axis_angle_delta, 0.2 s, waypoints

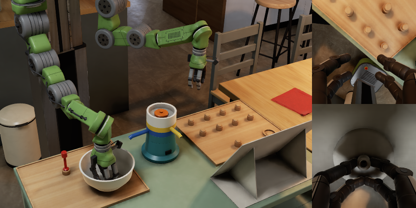R 620 -238 33, 0 0 -100, 99 13 0, 17, tips 18 -16 145, 18 16 146, -18 5 141, -18 -5 141. L 494 368 182, 0 0 -100, 49 -87 0, 46, tips 18 31 147, 18 -31 147, -18 -30 146, -18 30 146. Base. Camera 1677 -914 1144, -64 56 -53, 65 76 2

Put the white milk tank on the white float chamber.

right position: 0.0 0.1 1.8; rotation: 0.45 -0.89 -0.07 0.1; gripper: 0.2; thumb: 0.0 2.3 -1.1; index: 0.0 -3.2 -1.7; middle: 0.0 -2.0 -1.1; ring: 0.0 2.1 -1.1
left position: 0.0 0.0 0.0; rotation: -0.64 0.77 0.06 0.1; gripper: 4.6; thumb: 0.0 0.0 0.0; index: 0.0 0.0 0.0; middle: 0.0 0.0 0.0; ring: 0.0 0.0 0.0
base: 0.0 0.0 0.0
